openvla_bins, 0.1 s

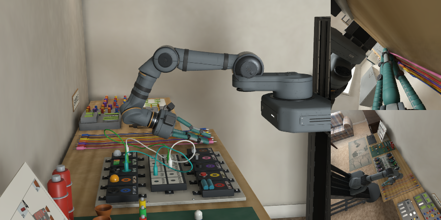R 151 109 1809, 93 33 14, -36 92 18, 15. Camera 515, -3 -98 -21

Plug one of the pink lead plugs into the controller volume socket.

127 122 126 130 128 128 0
